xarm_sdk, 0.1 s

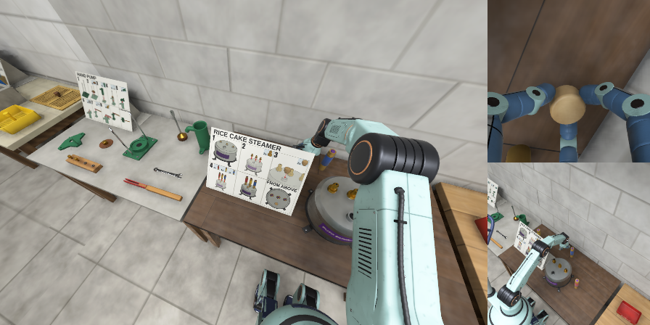R 656 122 47, 21 18 -96, 98 -5 20, 28, tips 0 -23 146, 17 10 146, -20 11 146. Base. Camera 44 235 723, 56 20 -81, 34 -94 0
arm.set_servo_cartesian([656.2, 122.1, 46.8, 168.1, -10.5, 89.0])
arm.set_gripper_position(166)
arm.move_thumb(0.0, -23.2, 145.9)
arm.move_index(17.1, 10.1, 145.6)
arm.move_middle(-19.7, 11.1, 145.7)
base.move(0.0, 0.0, 0.0)

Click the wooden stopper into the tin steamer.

arm.set_servo_cartesian([653.4, 115.5, 99.9, 168.6, -10.3, 87.9])
arm.set_gripper_position(74)
arm.move_thumb(0.0, -8.8, 139.5)
arm.move_index(0.0, -0.3, 136.1)
arm.move_middle(-2.0, 1.2, 136.1)
base.move(-0.1, 0.1, 0.0)
